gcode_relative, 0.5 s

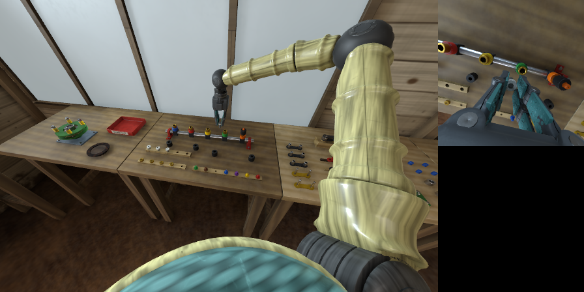R 802 -318 173, 0 1 -100, -55 -84 -1, 19. Head -22 43. Camera 126 -33 666, 67 -28 -69, -38 -93 0

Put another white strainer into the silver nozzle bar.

G91 G1 X0.0 Y-28.0 Z-13.0 A0.0 B0.2 C0.5 S14.4
